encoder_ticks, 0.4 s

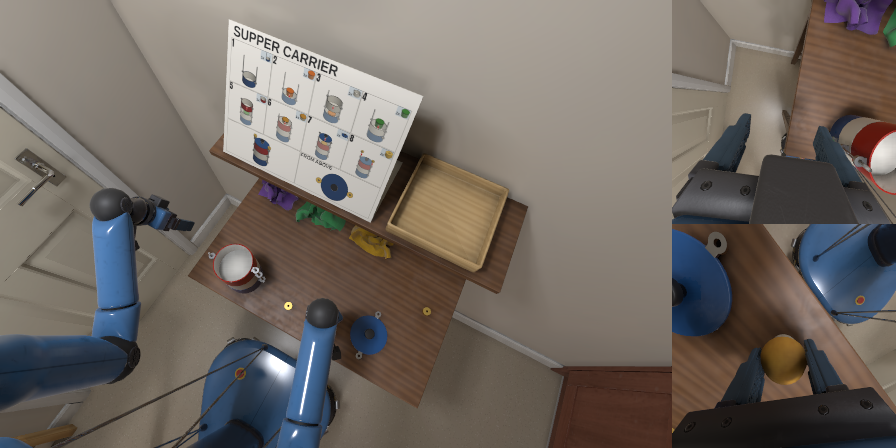R joints -18 -6 97 0 -90 -42, 381 -117 38, 0 0 -100, -87 50 0, 49. L joints 31 -3 120 10 -100 -28, 424 378 193, 33 0 -95, 0 -100 0, 80. Torso joints 796. Base. Camera 293 -184 1037, 36 17 -92, 47 -88 2
1841,1978,3148,2047,1019,1573,49,2400,2009,3413,2159,911,1730,80,796,0,0,2048

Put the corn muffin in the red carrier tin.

1783,1986,3245,2030,955,1629,47,2400,2009,3413,2159,912,1729,80,796,0,0,2048
